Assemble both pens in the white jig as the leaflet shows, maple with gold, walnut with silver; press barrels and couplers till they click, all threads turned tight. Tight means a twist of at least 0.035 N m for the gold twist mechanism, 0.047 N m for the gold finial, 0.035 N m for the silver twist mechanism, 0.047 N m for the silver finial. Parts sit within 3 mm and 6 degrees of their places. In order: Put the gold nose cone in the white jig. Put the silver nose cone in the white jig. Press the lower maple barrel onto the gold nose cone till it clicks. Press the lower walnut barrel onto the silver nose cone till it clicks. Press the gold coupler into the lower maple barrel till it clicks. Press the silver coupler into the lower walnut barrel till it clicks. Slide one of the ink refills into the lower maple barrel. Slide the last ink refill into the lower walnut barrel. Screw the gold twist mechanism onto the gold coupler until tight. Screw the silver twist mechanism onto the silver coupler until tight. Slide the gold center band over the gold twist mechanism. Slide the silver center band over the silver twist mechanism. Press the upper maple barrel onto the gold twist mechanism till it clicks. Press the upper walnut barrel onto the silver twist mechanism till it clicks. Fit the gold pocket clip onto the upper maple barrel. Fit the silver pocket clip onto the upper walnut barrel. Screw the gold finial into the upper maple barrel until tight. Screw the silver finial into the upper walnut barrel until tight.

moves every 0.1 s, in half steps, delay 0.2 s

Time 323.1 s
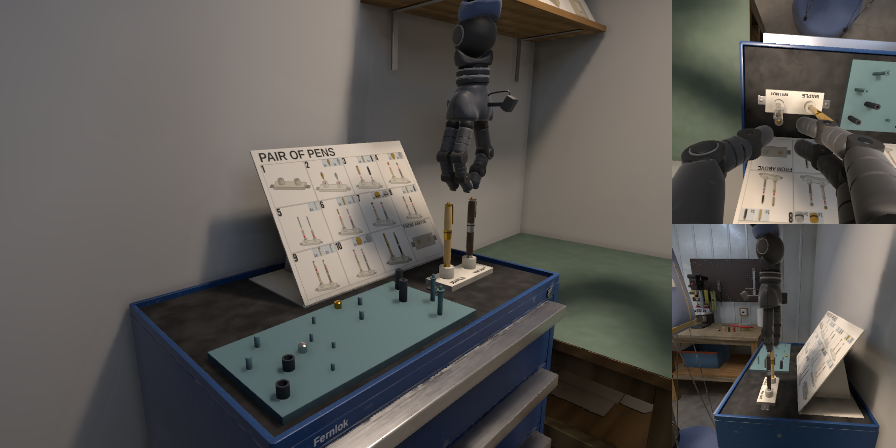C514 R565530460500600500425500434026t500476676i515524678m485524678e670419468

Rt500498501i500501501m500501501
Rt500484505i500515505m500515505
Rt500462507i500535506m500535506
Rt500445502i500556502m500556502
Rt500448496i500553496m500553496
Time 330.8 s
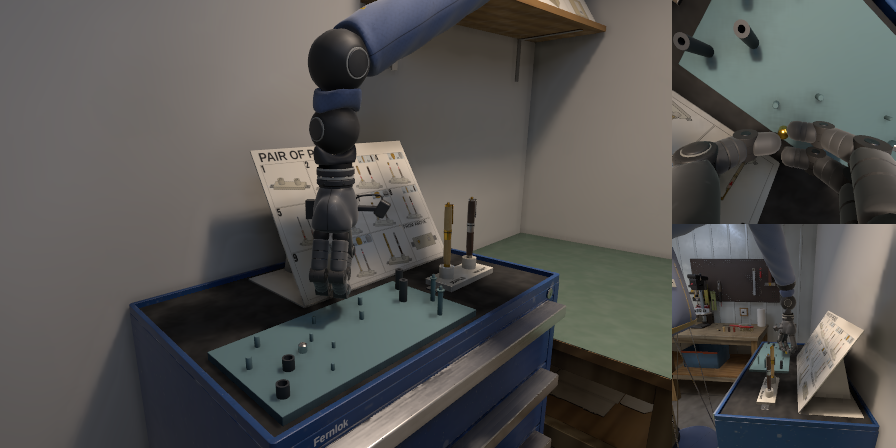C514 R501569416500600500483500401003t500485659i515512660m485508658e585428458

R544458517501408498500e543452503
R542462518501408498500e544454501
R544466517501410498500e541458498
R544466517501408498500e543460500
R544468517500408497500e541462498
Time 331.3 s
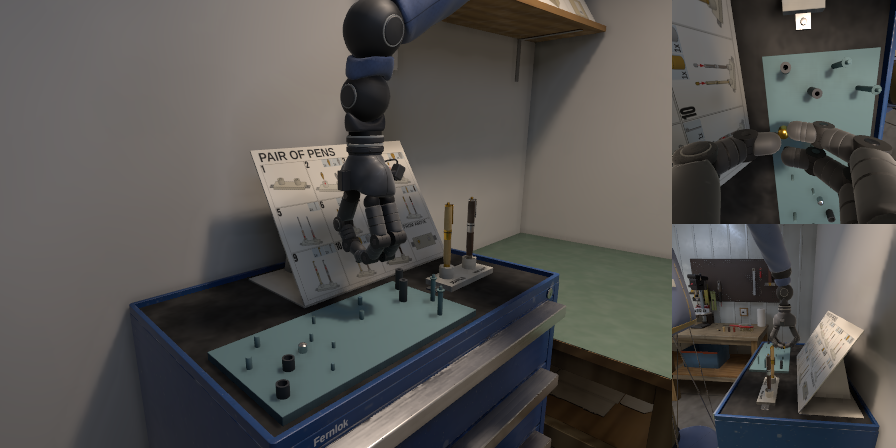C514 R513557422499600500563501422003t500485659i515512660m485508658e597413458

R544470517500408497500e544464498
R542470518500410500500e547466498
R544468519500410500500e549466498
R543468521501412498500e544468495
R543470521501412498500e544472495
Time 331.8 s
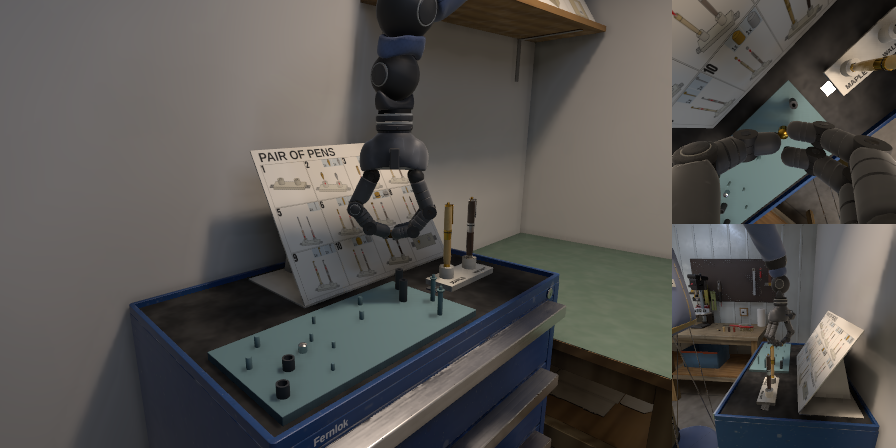C514 R525549428499600500600501499003t500485659i515512660m485508658e610401457

R541470522501412498500e546472495
R543470524500414497500e546472495
R543468524500416497500e548472494
R542466525500418500500
R543466529501420498500e558492503
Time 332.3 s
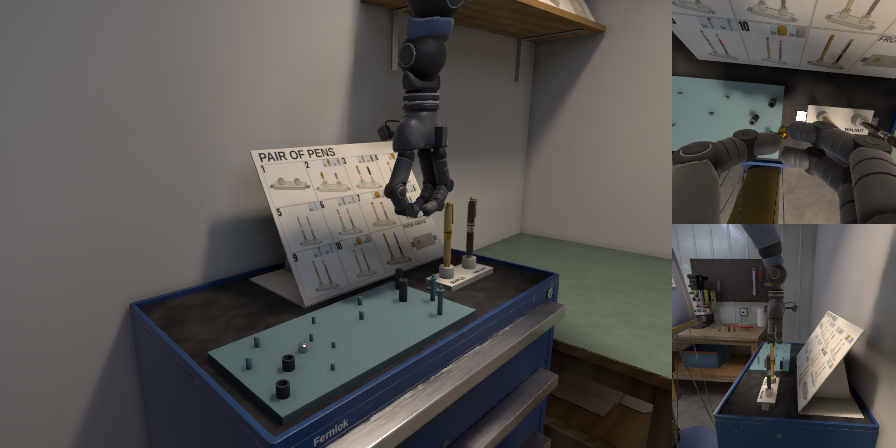C514 R539541436500600500561500579003t500485659i515512660m485508658e626390455

R548466531501422498500e569506512
R549468532501426498500e578518517
R551472533501442498500e581536525
R546480529500462497500e573552531
R533496520500480497500e547550528
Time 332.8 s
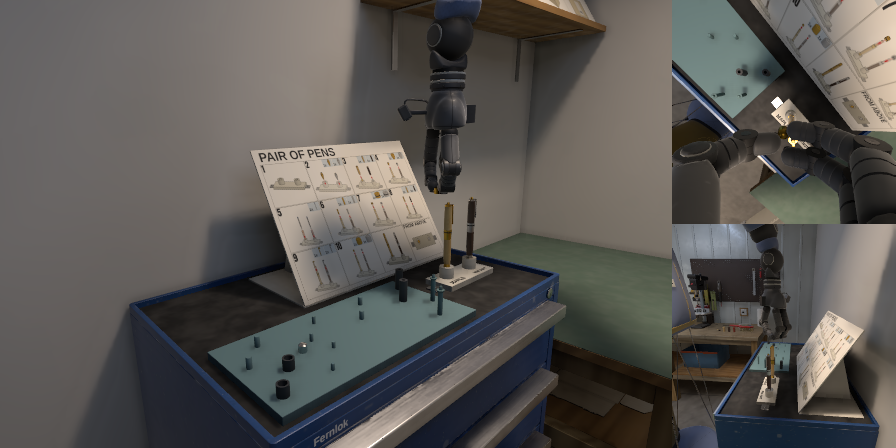C514 R550533444499600500500500600003t500485659i515512660m485508658e643390457

R519510509e523538520
R507508501
hold
hold
hold
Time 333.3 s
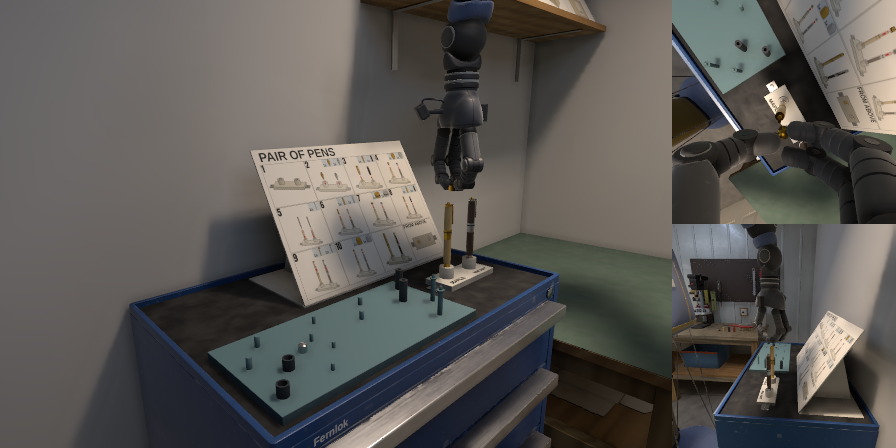C514 R557533449500600500487500599003t500485659i515512660m485508658e655399462

hold
R498502496e503516508
R497506495e502526513
R495508493e500526513
R494506492e500524513
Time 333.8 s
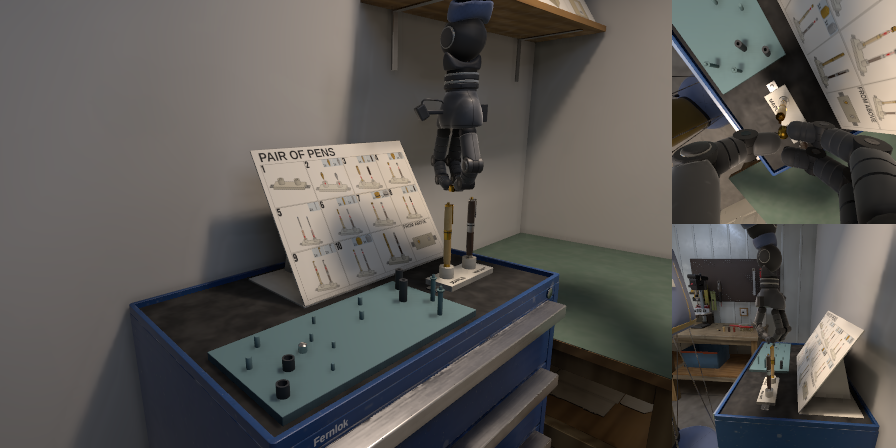C514 R557534449500600500487500599003t500485659i515512660m485508658e655402463

R494504492e500524513
R497506492e501524511
R497506492e501524511
R498508493e501526511
R497508495e505526512
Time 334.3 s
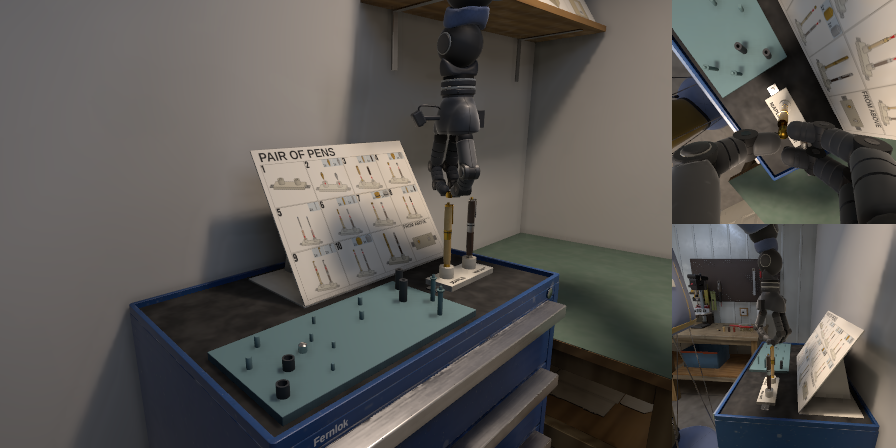C514 R555536447500600500487500599003t500485659i515512660m485508658e653407466

R498504496e505532512
Re509528511
R501498496e509526511
R501500496e508524509
R500500497e505518507
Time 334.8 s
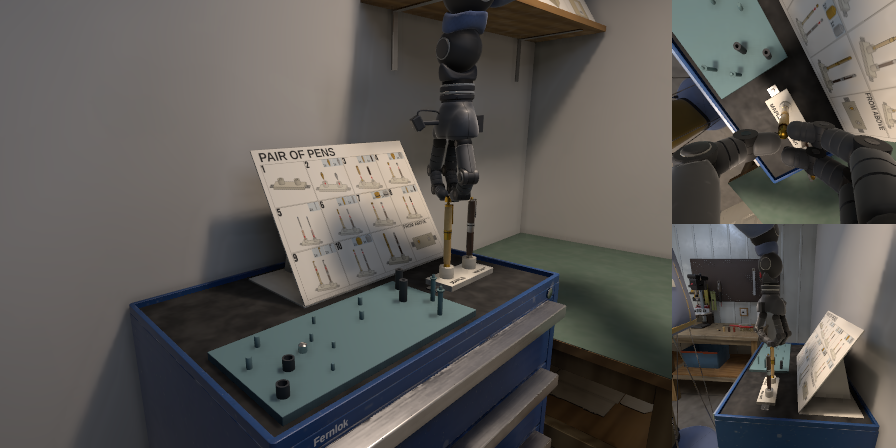C514 R555538447500600500487500599003t500485659i515512660m485508658e654413468

hold
R498498496
R501500496
hold
R500496497
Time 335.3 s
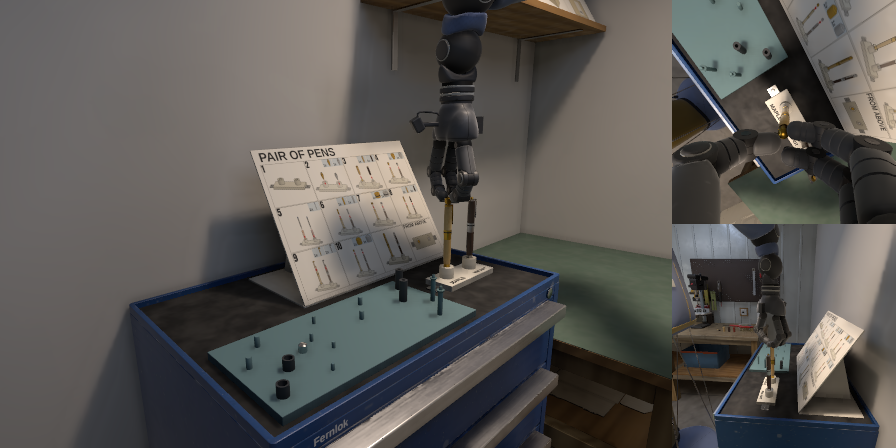C514 R555539447500600500487500599003t500485658i515512660m485508658e654415469

hold
hold
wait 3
R501494496
R501488496
R503484497
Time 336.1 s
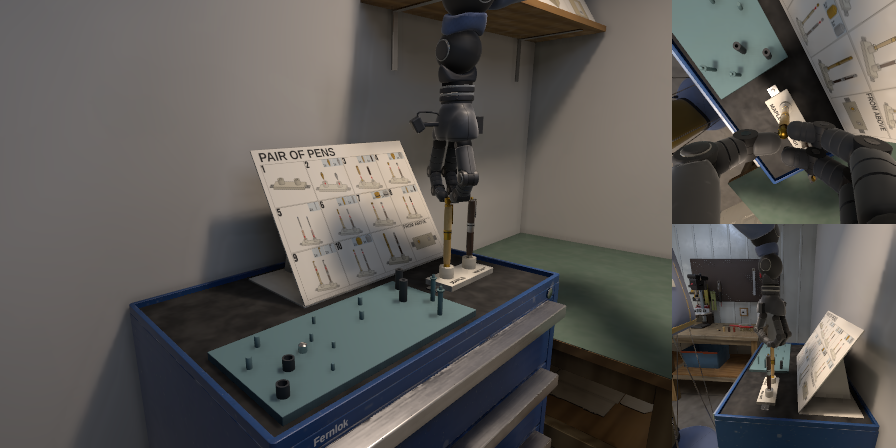C514 R555539447500600500487500599003t500485658i515512660m485508658e654415469

R504482498
R508486499
R510492501
R507494501
hold
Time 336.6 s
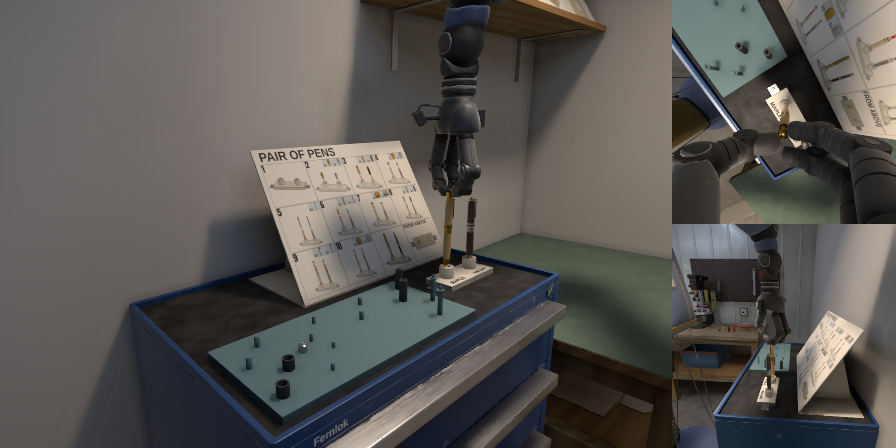C514 R556536448500600500487500599003t500485658i515512660m485508658e656414469

hold
hold
hold
hold
R500498497
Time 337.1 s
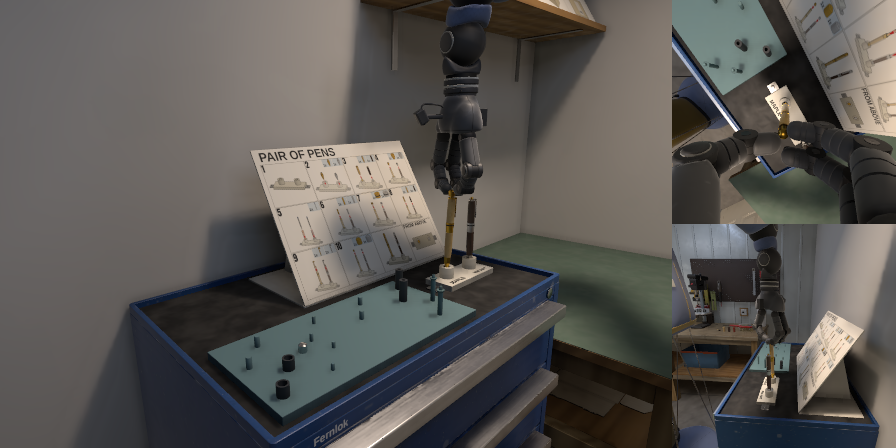C514 R557535448500600500487500599003t500485658i515512660m485508658e657414468

R498500496
R497502495
R495502496502500501500
R497502497
R498502496
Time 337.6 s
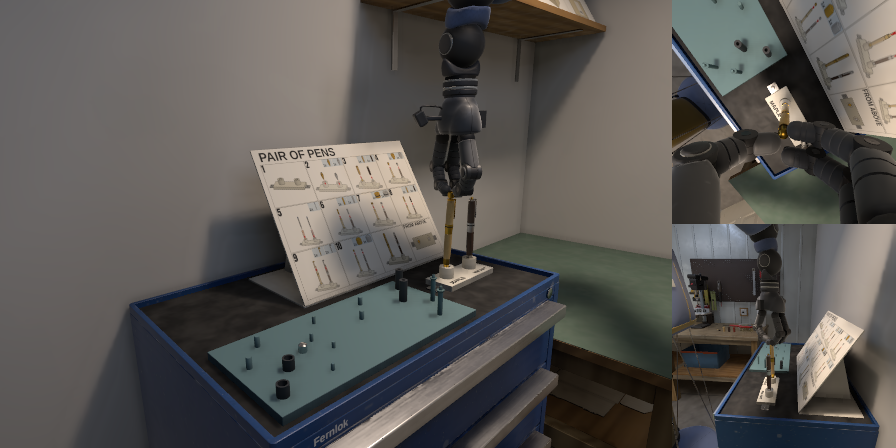C514 R556536448500600500487500599003t500485658i515512660m485508658e656415469

hold
R500500497
R500502497
R501502496
R501500496
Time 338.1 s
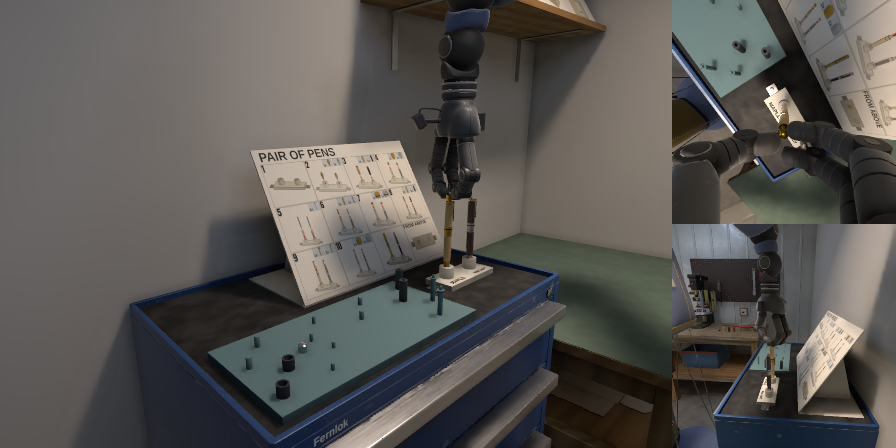C514 R556538448500600500487500599003t500485658i515512660m485508658e656415469

R500500497
R500500497
R500500497
R501500496
R501500496
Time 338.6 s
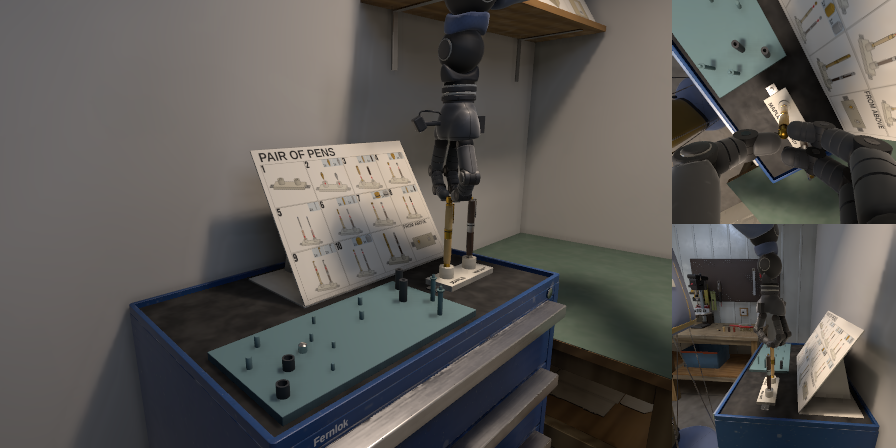C514 R556539448500600500487500599003t500485658i515512660m485508658e656416469

R500496497
R500496497
hold
hold
hold
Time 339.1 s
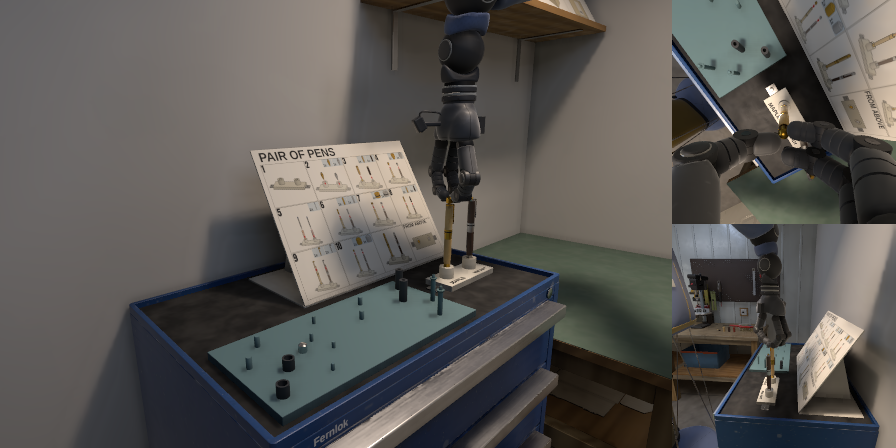C514 R556539448500600500487500599003t500485658i515512660m485508658e656416469

hold
R500498494500526500500
R501498493500554500500
R501498490500576500500e502512504
R501498490500588500500e500510503
R499498492500592500500e502512504
R497498492500592500500
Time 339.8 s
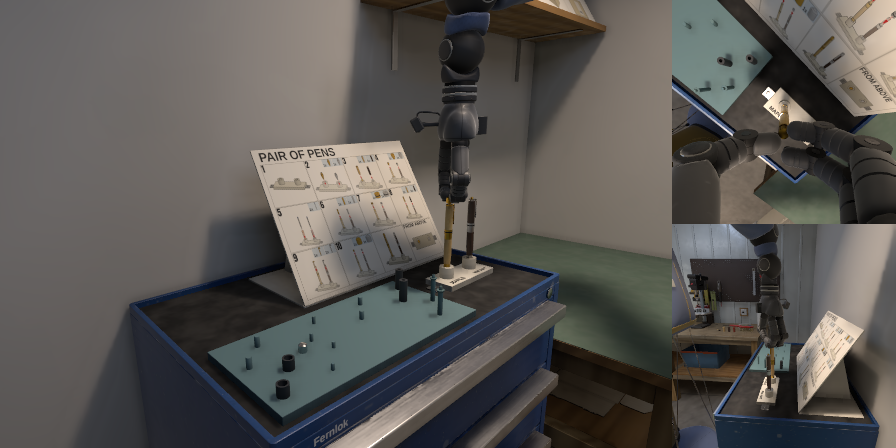C514 R556539447500600500532500595003t500485658i515512660m485508658e656417470

R497498492500594500500
R495498493502592501500e500510503
R494498495502592501500e499504502
R494498495500594500500e495510503
R494498495500592500500e496514505
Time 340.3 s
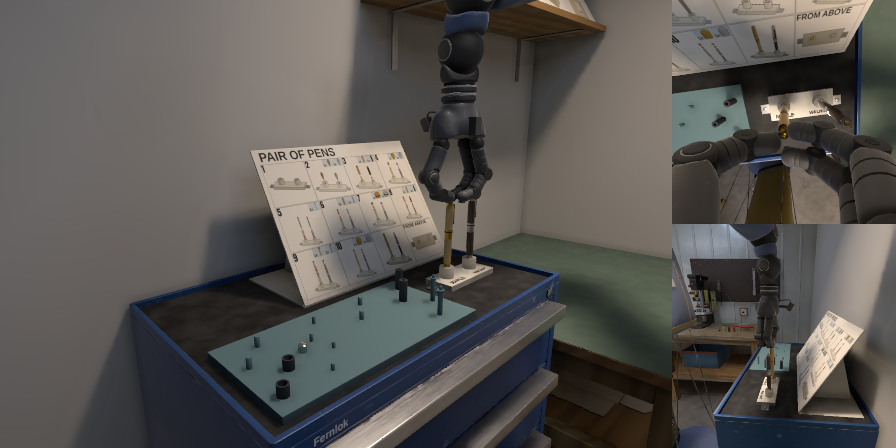C514 R555539446500600500594500534003t500485658i515513660m485508658e655419470

R493498496500592500500e500514506
R494498498500594500500e500514506
R493498499500594500500
R493498499500592500500e499512504
R494498500500592500500
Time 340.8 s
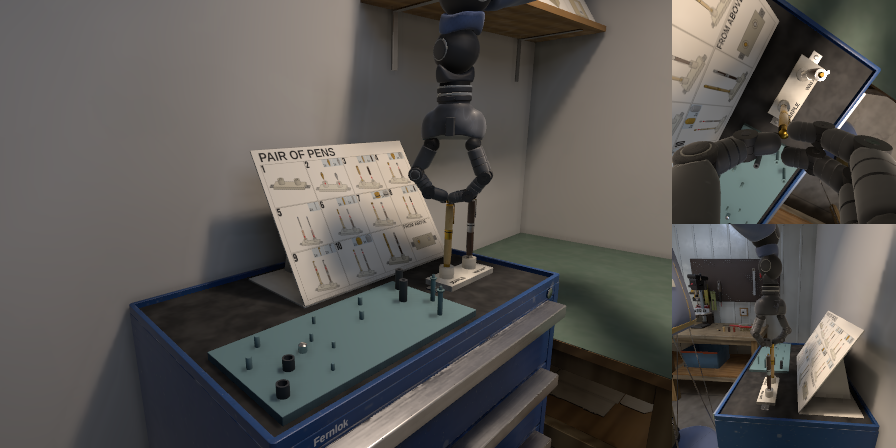C514 R553539446500600500585500447003t500485658i515513660m485508658e653422472

R496498502500592500500e505510504
R497498503500592500500
R499498504502592501500
R499498504502596501500t500503499i500494497e507514504
R502498504500598500500
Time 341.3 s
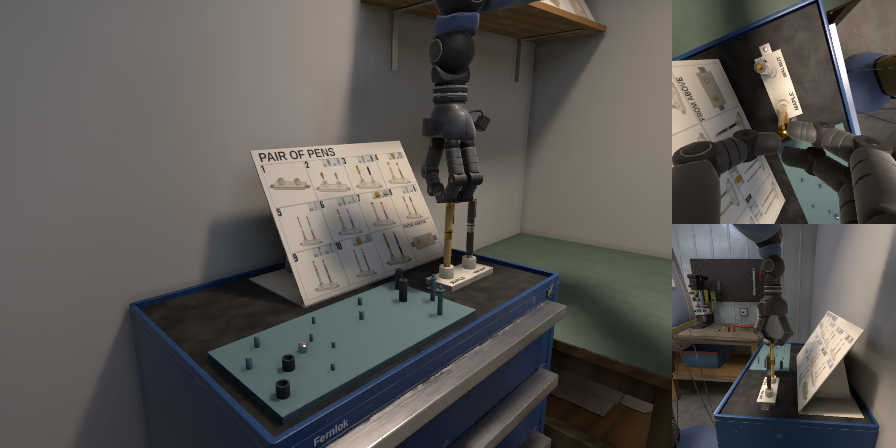C514 R551539447500600500513500401003t500485658i515513660m485508658e653425472

R502498504500596500500e507512504
R502498504500598500500
R503498503500596500500e510512504
R506498502500594500500
R507498501502592501500e513514503
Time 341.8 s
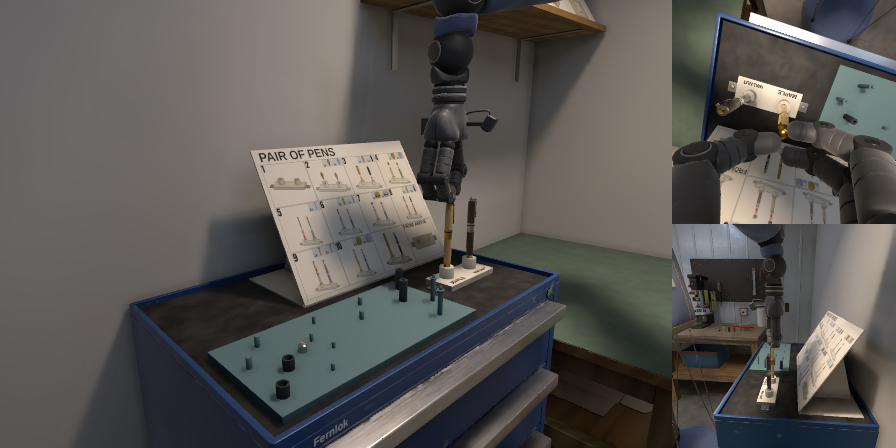C514 R552539449500600500427500431003t500485658i515512660m485508658e654427473

R507498498502592501500
R507498498500594500500e513512503
R507498498499592502500
R508498497502592501500e514512502
R507498495500586500500e507494498
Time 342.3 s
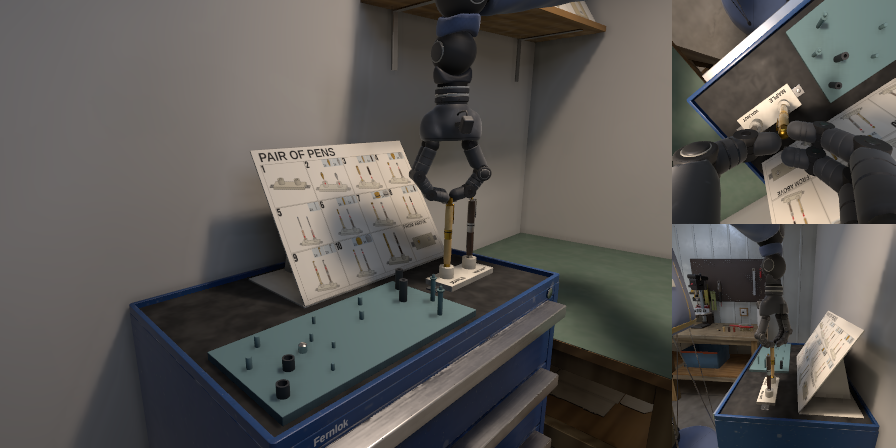C514 R554539450500600500401500514003t500485659i515512660m485508658e657430473

R504498493500574500500e507478495
R502498494500552500500t500502499i500497499e505488497
R502498494500524500500t500501500i500499500
Rt500499500i500501500m500501500
Rt500497500i500503500m500503500
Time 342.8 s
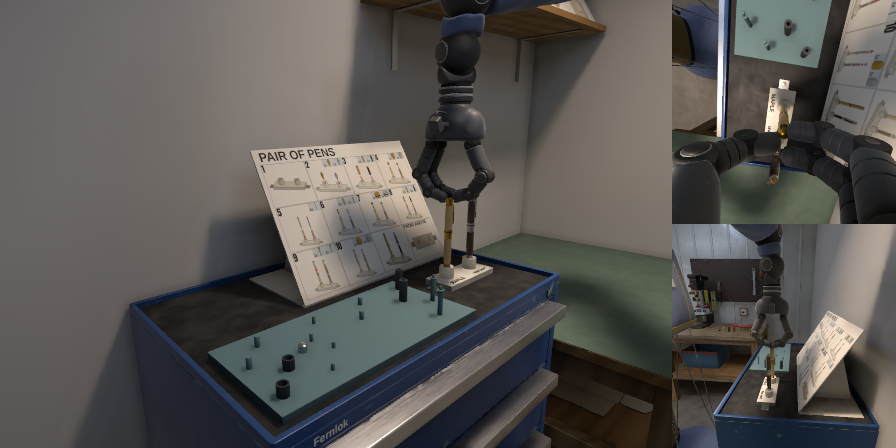C514 R555539450500600500431500572003t500485659i515512660m485508658e657427473

R500498497t500495500i500505500m500505500
Rt500494500i500505500m500508501
Rt500497500m500507501
Rm500505501
Rt500501500m500503501
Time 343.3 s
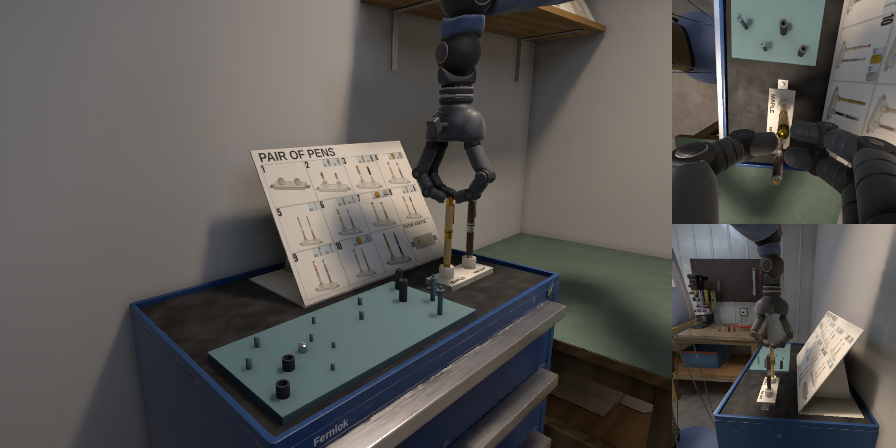C514 R555539450500600500431500572013t500480659i515517660m485514659e657427473

hold
R500496497500488500500
R498496499500464500500
R496498499500438500500e500498500
R494498498500420500500
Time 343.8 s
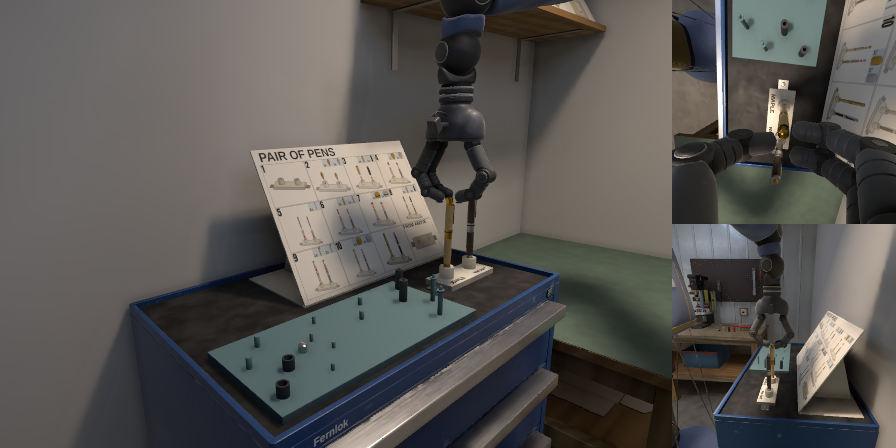C514 R555539450500600500426500567015t500480659i515518660m485518660e657427473

R494496498500410500500e496494499
R495498496500406500500
R495498496502406501500e497494497
R494498495502406501500
R492496493501406498500
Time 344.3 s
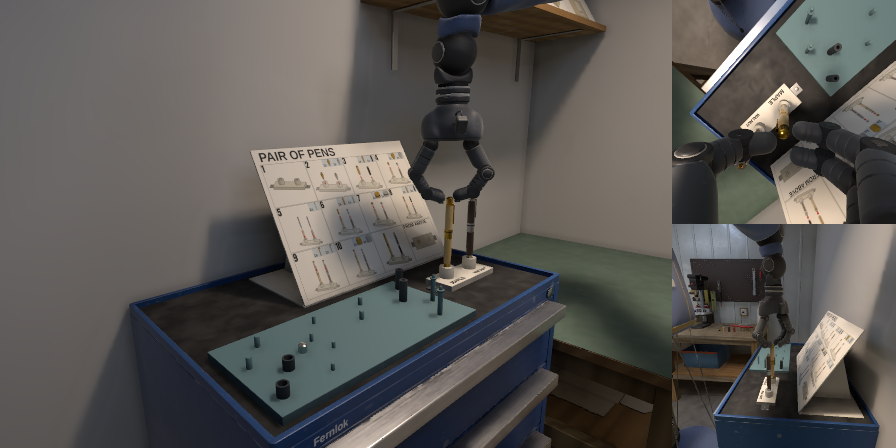C514 R553539450500600500400500492015t500481659i515518660m485518660e655424472

R495496493501406498500e491490498
R497496492500406500500e495488496
R496496489500406500500e497492497
R498498490500406500500e494496498
R499498492500406500500e497494497
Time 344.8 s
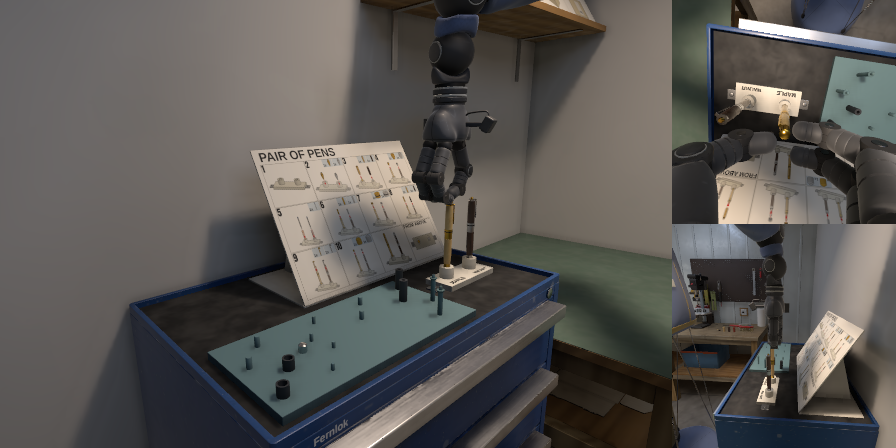C514 R552539449500600500438500422015t500481659i515518660m485518660e653422471

R501498490500406500500
R501496490500406500500
R501496490500406500500e500492497
R504498490502406501500e501488496
R504498490502406501500e503492497
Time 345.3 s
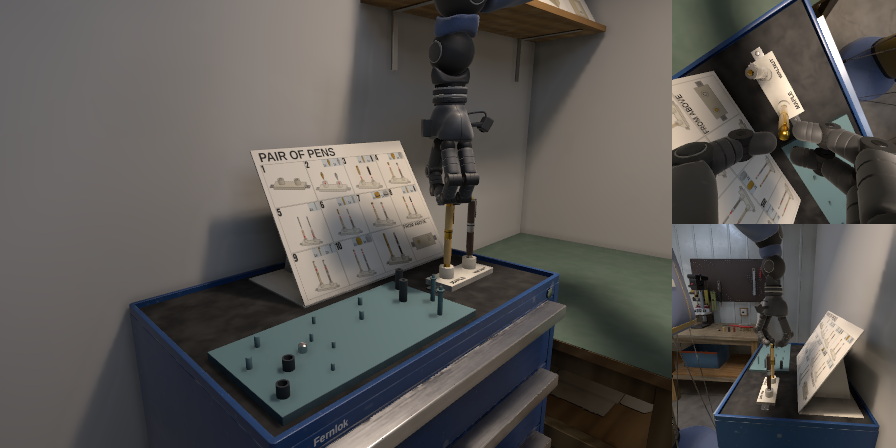C514 R552539447500600500532500405015t500481659i515518660m485518660e652418470

R505496491500406500500e504496498
R507496492501406498500e504498498
R507498495500406500500e507496498
R507498495500406500500e507496498
R508496497500406500500e507496498
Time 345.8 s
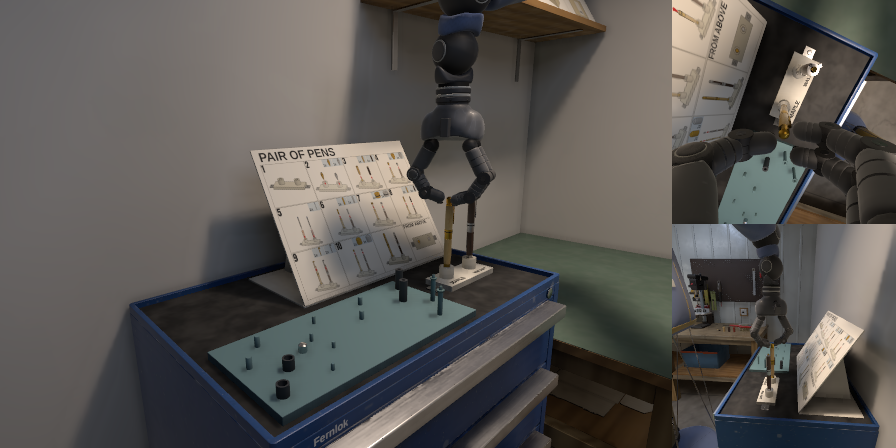C514 R553539446500600500595500467015t500481659i515518660m485518660e652415469

R507496498500408500500e507496498
R506496500500410500500
R506498500500410500500
R506498500500408500500e505494497
R506498502502410501500
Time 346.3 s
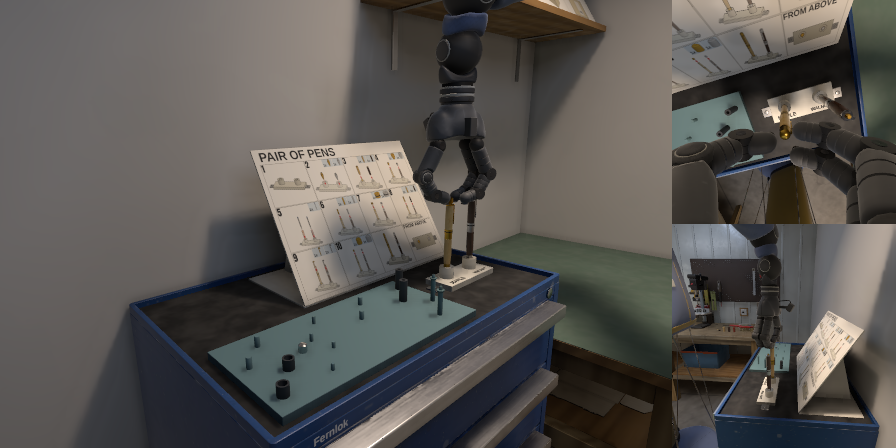C514 R554539446500600500589500545015t500481659i515518660m485518660e653414469

R503496503502410501500
R503498503501410498500e500492497
R500498503501416498500e500502500
R499496502500426500500e511526509
R502496501500444500500
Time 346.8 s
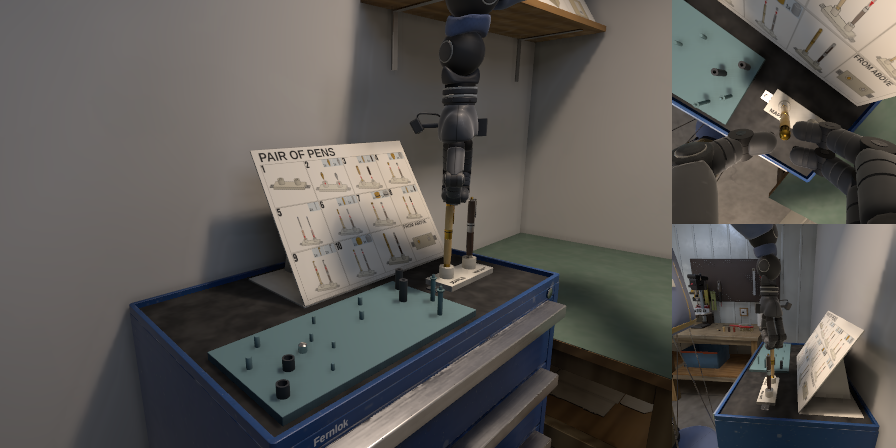C514 R556539448500600500513500599015t500481659i515518660m485518660e654411468

R503498500500472500500
hold
hold
hold
hold
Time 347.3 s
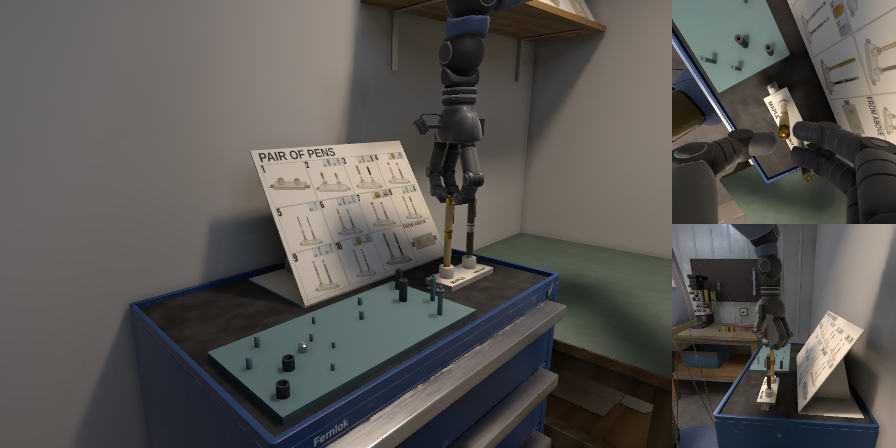C514 R556539448500600500480500598015t500481659i515518660m485518660e655414468

R497496497
Rt500505500i500495500m500496500
Rm500495500
Rt500505500i500495500
R500498497t500504500i500494499m500495500
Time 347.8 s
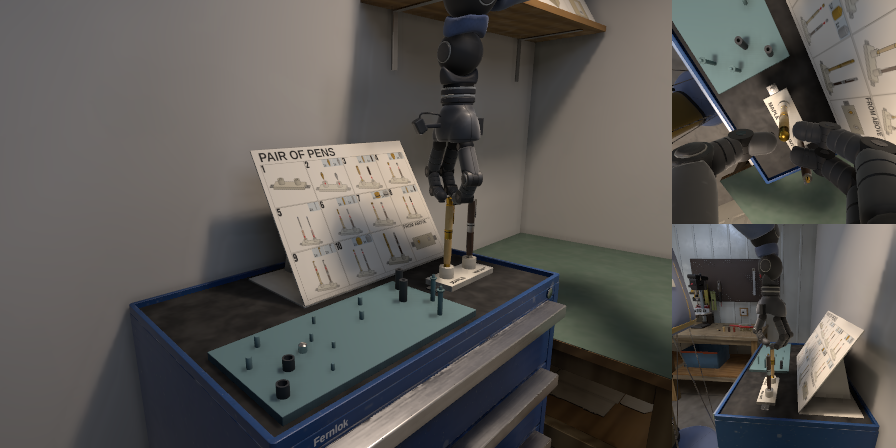C514 R555539448500600500480500598012t500483659i515516661m485516660e655414468

Rt500499500i500499499m500495500
Rm500495500
Rt500500499i500499499m500499500
Rt500503499i500498499m500500499
Rt500505498i500496499m500500499
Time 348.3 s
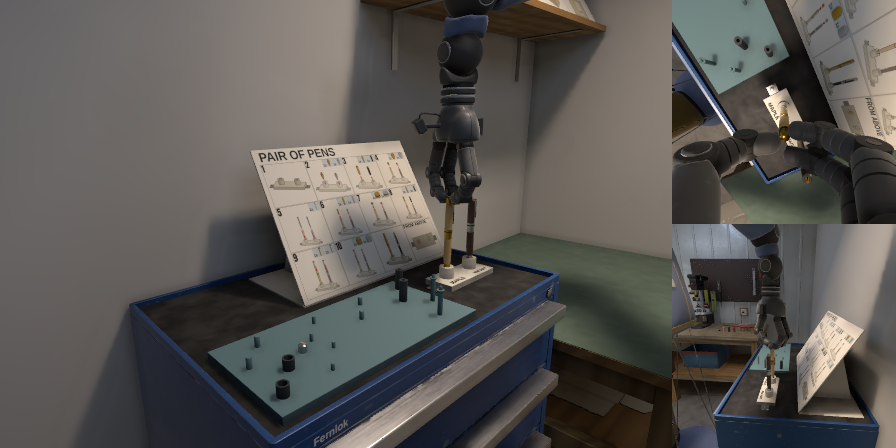C514 R555539448500600500481500598005t500485659i515513660m485510660e655414468

hold
R500496494500504500500m500499499
R500496494500526500500i500495498
R501498493500552500500
R501498493500572500500m500499500
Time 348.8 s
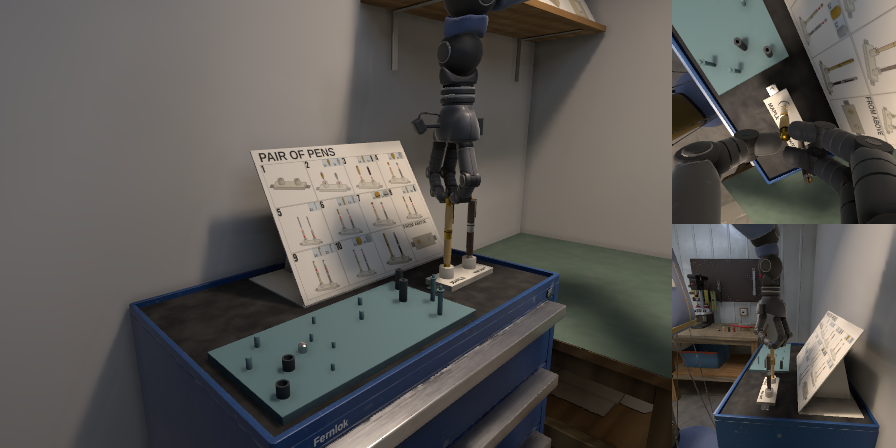C514 R555539448500600500489500599003t500486658i515514661m485509659e655414469

R501498490500584500500e497512503
R498498490500590500500e497508503
R498498490500592500500e499512504
R498498493500590500500e503516505
R498498493500590500500
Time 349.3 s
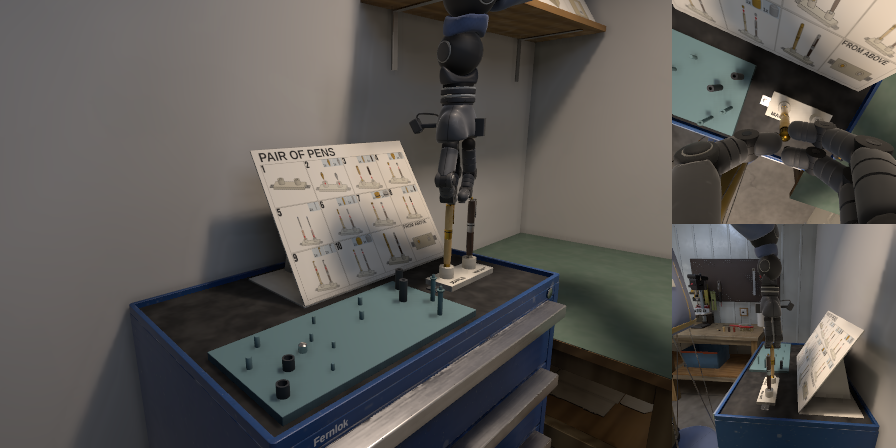C514 R555539447500600500564500577002t500486658i515513661m485508659e654416469

R495498493500590500500e499514504
R495498493500592500500e497510503
R494498495500592500500e499512504
R494498498500594500500e500514506
R494498498500594500500
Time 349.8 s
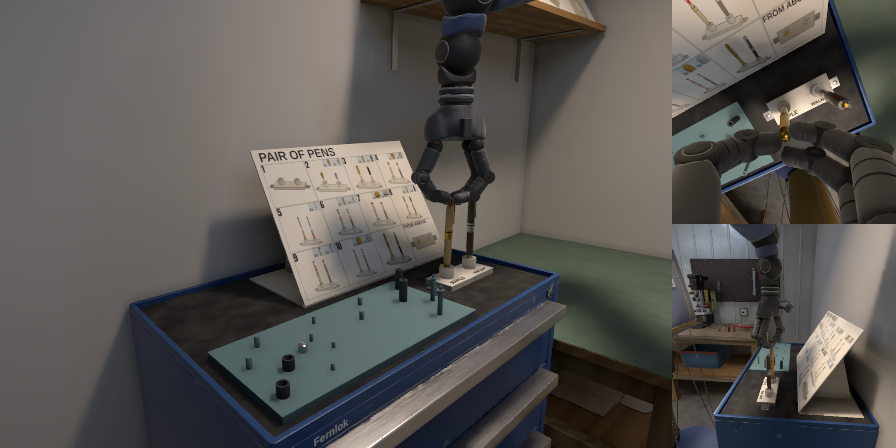C514 R554539446500600500600500500002t500486658i515513661m485508659e653419470

R494498498500594500500e500514506
R496498499502594501500
R496498502502594501500e500512503
R497498503500596500500
R497498503500594500500
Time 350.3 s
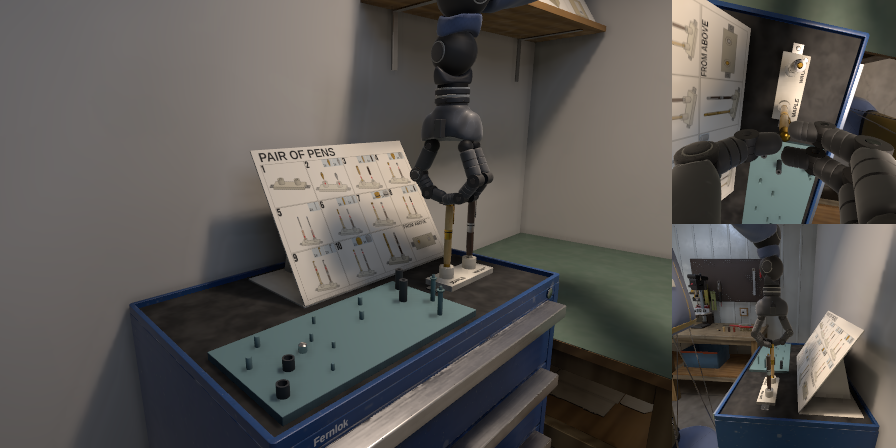C514 R552539446500600500569500427002t500486658i515514661m485508659e653421471

R499498502500594500500e505512504
R500498503500594500500
R500498503502594501500e507512504
R502498501502594501500
R502498501500592500500e512514505
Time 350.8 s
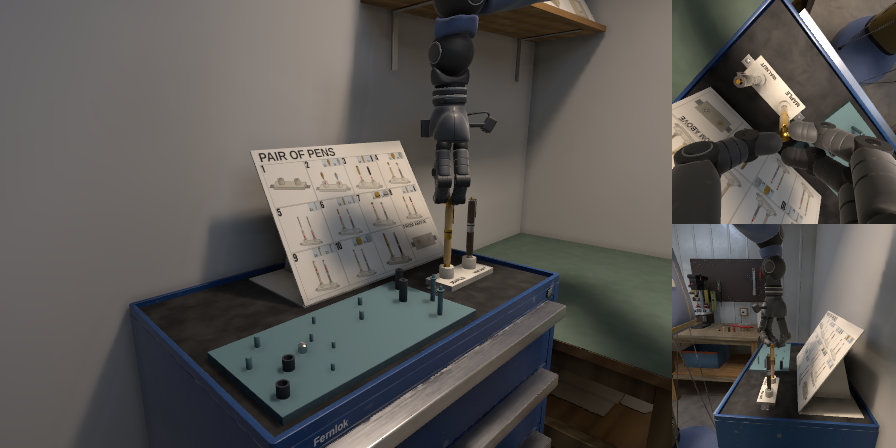C514 R552539448500600500475500403002t500486658i515514661m485508659e653424472

R503498503500596500500
R504498501500594500500e510514504
R506498500500594500500
R506498500502594501500e511510502
R507498498502594501500
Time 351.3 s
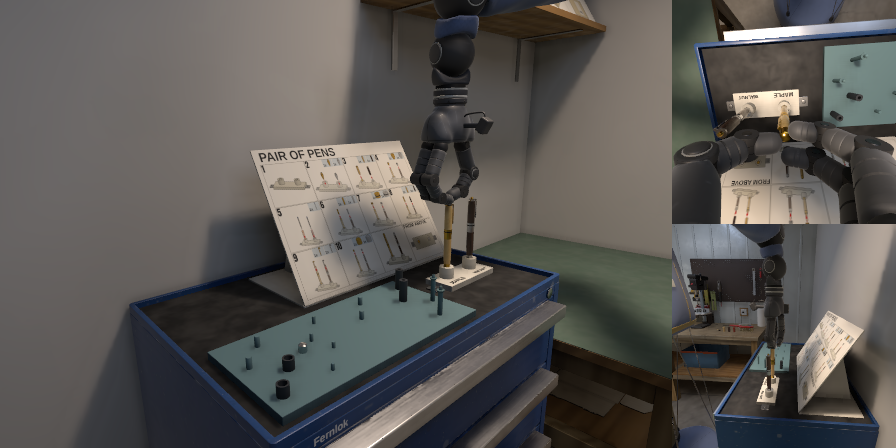C514 R553540450500600500408500460002t500486658i515514661m485508659e655427473

R508496497500594500500
R507498495500594500500e510512504
R505498494500592500500e507504501
R504498493500582500500e504484495
R502498494500566500500t500502499e504482495
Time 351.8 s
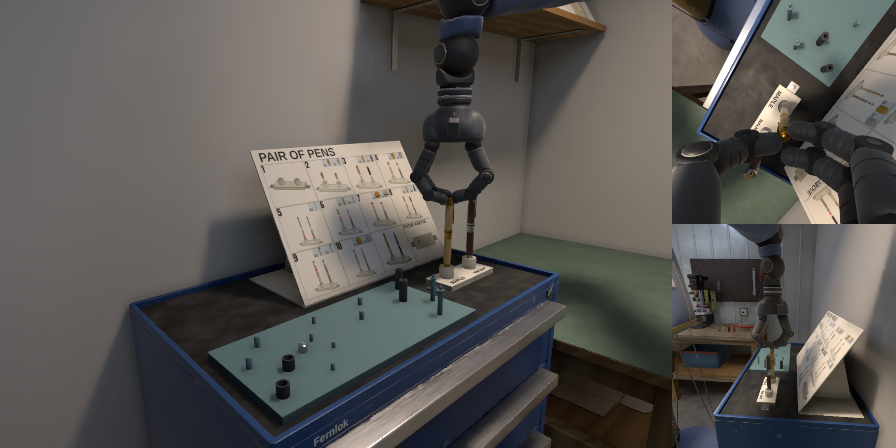C514 R554540450500600500412500547002t500486658i515514661m485508659e657429473

R501496496500540500500t500501500i500499499
Rt500499500i500501500m500501500
Rt500498500i500503500m500502500
Rt500496500i500504500m500504500
Rt500495500i500505500m500505500
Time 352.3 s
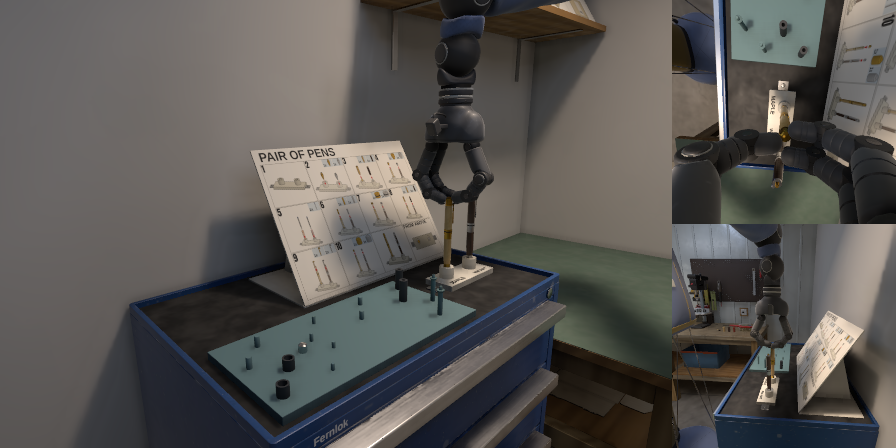C514 R555540449500600500431500573004t500486658i515514661m485509659e657426472

Rm500507501
Ri500502500m500506501
Rm500505501
Ri500499500
R501498496502498501500
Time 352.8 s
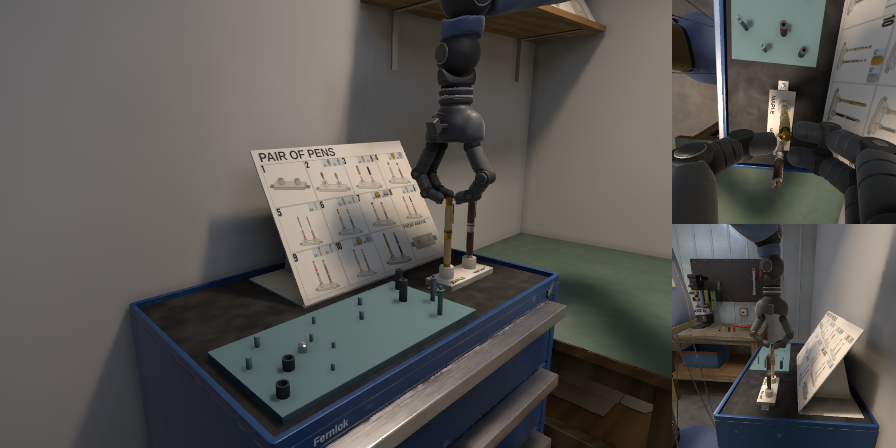C514 R555540449500600500431500573014t500481658i515519661m485516659e657426472

R500498497502476501500
R497496500500450500500
R494496500501428498500e494490498
R496496499501412498500
R494496498500406500500
